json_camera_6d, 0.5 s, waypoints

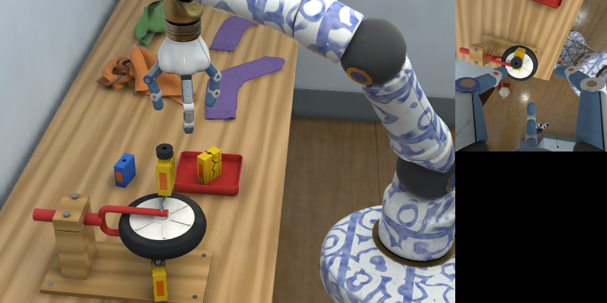R -75 -74 1342, -1 81 59, 93 23 -30, 88, tips 0 -52 146, 46 26 146, -45 26 146. Base. Camera 1091, 0 -81 -58
{"arm": {"position": [-0.075, -0.074, 1.342], "rotation": [0.376, -0.543, 0.750, 0.926, 0.230, -0.298], "gripper": 0.088, "thumb": [0.000, -0.052, 0.146], "index": [0.046, 0.026, 0.146], "middle": [-0.045, 0.026, 0.146]}, "base": [0.000, 0.000, 0.000]}

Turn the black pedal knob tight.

{"arm": {"position": [-0.067, -0.081, 1.336], "rotation": [0.376, -0.545, 0.749, 0.927, 0.225, -0.302], "gripper": 0.090, "thumb": [0.000, -0.052, 0.146], "index": [0.046, 0.026, 0.146], "middle": [-0.046, 0.027, 0.146]}, "base": [0.000, 0.000, 0.000]}
